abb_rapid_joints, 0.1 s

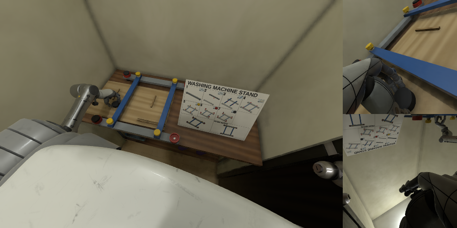R joints -58 13 -18 94 -10 101 -120, 79 -290 192, 44 -35 82, 51 85 9, 104, tips 9 -10 133, 25 112 135, 7 113 135, -11 113 131. L joints -10 39 18 98 60 -66 -31, 440 592 32, 0 0 -100, -96 29 0, 40, tips 14 -21 134, 26 -78 136, 6 -78 136, -11 -43 71. Torso joints 855. Base. Camera 114 28 719, 49 20 -85, 38 -93 0
T_ROB_R: MoveAbsJ [-58.4,12.6,-18.5,93.6,-10.2,100.7,-120.2], vmax, fine, tool0;
T_ROB_R: g_MoveTo 103.7;
T_ROB_R: Set_thumb [8.7,-10.1,133.0];
T_ROB_R: Set_index [24.9,112.4,134.9];
T_ROB_R: Set_middle [6.5,112.8,135.3];
T_ROB_R: Set_ring [-11.4,113.2,131.3];
T_ROB_L: MoveAbsJ [-10.5,39.4,18.3,98.4,59.6,-65.9,-31.3], vmax, fine, tool0;
T_ROB_L: g_MoveTo 40.5;
T_ROB_L: Set_thumb [13.7,-21.1,134.4];
T_ROB_L: Set_index [26.1,-77.6,135.9];
T_ROB_L: Set_middle [6.5,-78.0,135.7];
T_ROB_L: Set_ring [-10.6,-43.4,71.3];
Set_torso [855.0];
Set_base [0.0,0.0,0.0];

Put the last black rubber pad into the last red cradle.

T_ROB_R: Set_thumb [8.8,-9.9,133.1];
T_ROB_R: Set_index [24.9,112.2,134.9];
T_ROB_R: Set_middle [6.5,112.7,135.4];
T_ROB_R: Set_ring [-11.4,113.0,131.4];
T_ROB_L: g_MoveTo 23.2;
T_ROB_L: Set_thumb [16.7,-51.8,124.9];
T_ROB_L: Set_index [24.0,-63.1,131.9];
T_ROB_L: Set_middle [6.5,-64.4,130.6];
T_ROB_L: Set_ring [-10.6,-43.4,68.3];
